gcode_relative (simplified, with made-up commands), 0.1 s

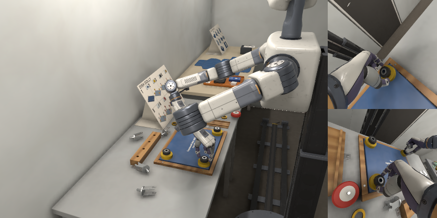R 536 -130 57, 0 1 -100, -83 56 1, 19, tips 14 23 124, 15 70 125, 7 43 68, -10 40 60, -21 40 55. L 343 157 58, 0 0 -100, 95 -32 0, 29, tips 15 -16 124, 15 -77 126, 6 -44 73, -10 -40 64, -21 -39 57. Base. Camera 88 1218 847, 35 -83 -44, -93 -37 -4

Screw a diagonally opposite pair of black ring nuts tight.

T1 G91 G1 X0.5 Y0.1 Z-0.9 A0.1 B0.1 C-10.0 S3.9
T1 M100 (middle) 0.0 0.0 -1.8
T1 M100 (ring) 0.0 0.9 -1.4
T1 M100 (little) -0.3 1.1 -1.8
T2 G91 G1 X-0.8 Y-0.3 Z0.2 A0.3 B0.3 C9.9 S28.5
T2 M100 (little) -0.3 -0.1 1.2
